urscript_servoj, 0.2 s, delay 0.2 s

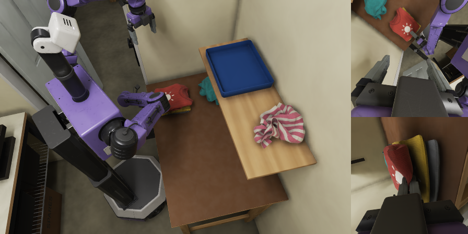R joints 70 -21 53 78 -91 -141 -73, 411 66 59, 79 -42 -44, -39 20 -90, 8. L joints 151 24 62 87 4 -120 6, 428 88 530, 0 -1 -100, -100 -4 0, 94. Torso joints 843. Base. Camera 30 -701 1223, 28 45 -85, 77 -64 -8
servoj([1.2187, -0.3597, 0.9290, 1.3630, -1.5807, -2.4662, -1.2785]) # right
rq_move(235) # right
servoj([2.6395, 0.4189, 1.0850, 1.5269, 0.0784, -2.0898, 0.1050]) # left
rq_move(0) # left
set_torso([0.843])
set_base([0.000, 0.000, 0.0000])

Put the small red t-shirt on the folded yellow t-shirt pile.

servoj([1.2349, -0.3492, 0.9563, 1.3995, -1.5638, -2.4550, -1.2830]) # right
rq_move(191) # right
servoj([2.6383, 0.4190, 1.0845, 1.5253, 0.0782, -2.0906, 0.1039]) # left
set_base([0.000, 0.000, 0.0004])
